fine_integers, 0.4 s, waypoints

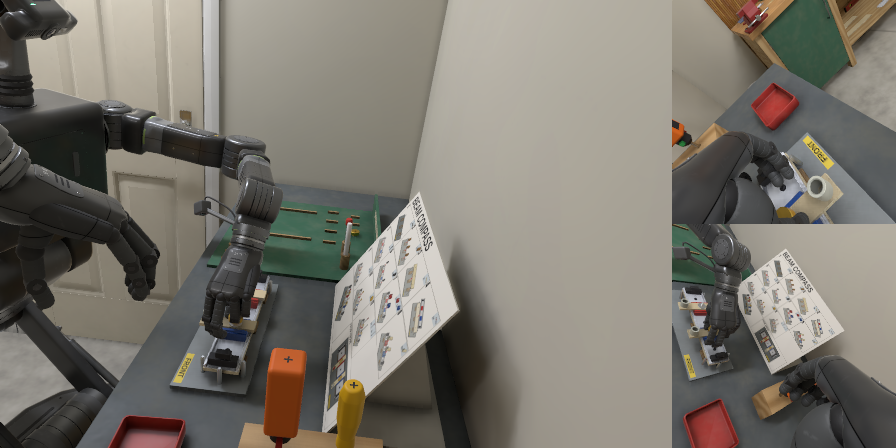R 517 -352 312, 0 0 -100, 64 77 0, 64, tips 14 7 124, 21 86 126, 4 87 126, -13 87 122, -27 89 109. L 511 -80 74, -1 0 -100, -9 100 0, 36, tips 19 -20 124, 24 -71 125, 6 -71 125, -10 -40 66, -22 -40 59. Base. Camera 846 -651 593, -23 87 -43, 94 31 11
51735,-35157,31203,10622,29548,27,6426,1443,709,12440,2089,8615,12590,382,8656,12550,-1276,8706,12152,-2707,8897,10891,51148,-7979,7411,1432,-31327,-61,3592,1924,-2037,12439,2374,-7125,12499,641,-7133,12531,-965,-4037,6570,-2175,-3960,5913,0,0,0

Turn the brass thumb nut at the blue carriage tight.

51860,-35104,31154,10618,29548,26,6403,1469,666,12426,2090,8596,12590,382,8667,12548,-1278,8720,12148,-2748,8904,10896,52595,-7637,7345,1434,-31385,-15,3401,813,-2270,12365,2370,-7049,12496,638,-7096,12536,-966,-4001,6558,-2162,-3959,5921,6,-11,-1
